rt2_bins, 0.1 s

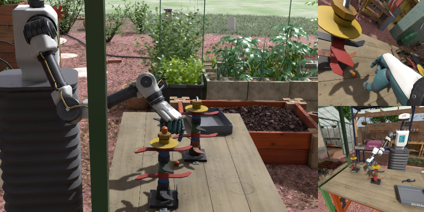R 496 -450 129, 1 0 -100, 75 -66 1, 34, tips 15 13 125, 15 81 126, 6 44 74, -10 41 66, -21 39 60. Base. Camera 190 -2082 788, 15 94 -31, 99 -15 1

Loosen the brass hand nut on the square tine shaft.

0 134 134 143 128 129 116 163 128 128 128 128 128 128 128 128 128 128 128 128 128 128 128 128 128 128
